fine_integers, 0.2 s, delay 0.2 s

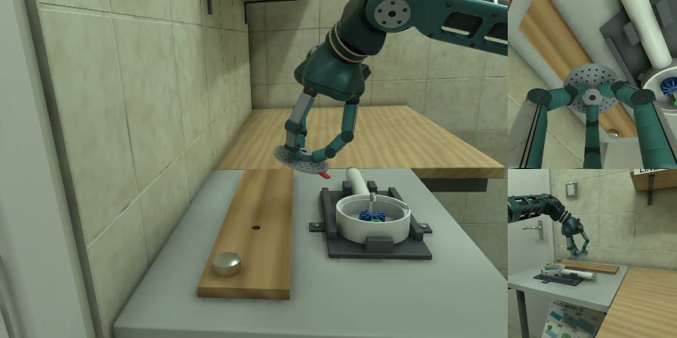R 491 -4 903, 33 -1 -94, -59 78 -21, 23, tips 0 -19 152, 17 10 152, -18 10 152. Base. Camera 358 556 1064, 34 -89 -31, -94 -35 -4
49092,-383,90334,-9350,26632,-1709,2278,0,-1930,15184,1691,976,15188,-1753,1012,15163,0,0,0

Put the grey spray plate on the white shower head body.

41910,3455,91128,-16738,23914,-1679,802,0,-1155,14857,678,426,14675,-718,450,14652,-5,0,-3
